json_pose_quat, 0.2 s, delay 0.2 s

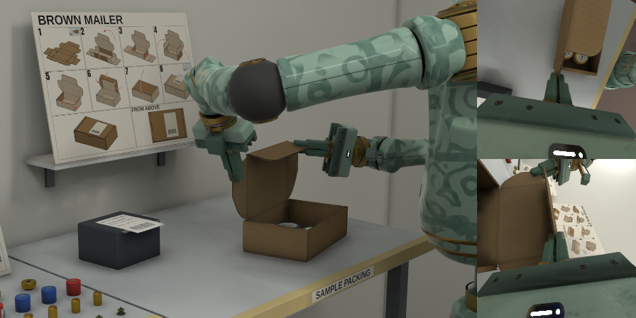R 445 -133 993, 76 64 12, -17 2 98, 3. L 501 77 967, -7 -44 -90, -99 12 2, 2. Base. Camera -103 1425 1280, 40 -90 -19, -91 -41 1
{"right": {"position": [0.445, -0.133, 0.993], "rotation": [0.356, 0.239, 0.617, 0.660], "gripper": 0.003}, "left": {"position": [0.501, 0.077, 0.967], "rotation": [0.175, 0.649, -0.726, 0.144], "gripper": 0.002}, "base": [0.000, 0.000, 0.000]}

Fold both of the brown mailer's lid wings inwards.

{"right": {"position": [0.446, -0.132, 1.009], "rotation": [0.206, 0.386, 0.668, 0.602], "gripper": 0.018}, "left": {"position": [0.500, 0.077, 0.968], "rotation": [0.181, 0.648, -0.725, 0.145], "gripper": 0.003}}
